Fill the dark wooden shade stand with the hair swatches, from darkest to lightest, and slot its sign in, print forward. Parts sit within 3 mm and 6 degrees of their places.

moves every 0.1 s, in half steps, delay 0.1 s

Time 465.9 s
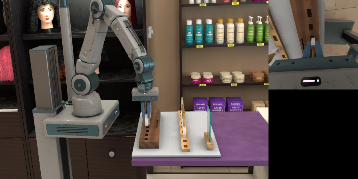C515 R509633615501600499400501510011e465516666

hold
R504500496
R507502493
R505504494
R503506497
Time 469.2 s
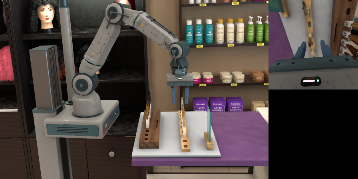C515 R548622621500600500400500510044e484525668

R503586500
R500568500
R499546499
R499524499
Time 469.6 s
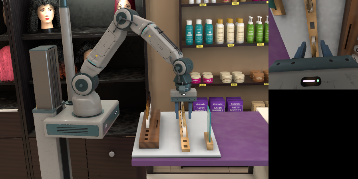C515 R550639621500600499400500510044e492531665

hold
hold
R500500500
hold
R500500500500500500460
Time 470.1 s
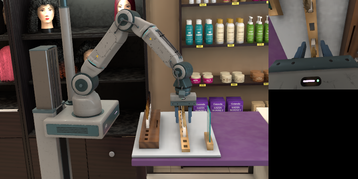C515 R550642621501600499401501510044e493532664

R500500500500500500460
R500500500500500500468
hold
R500488500
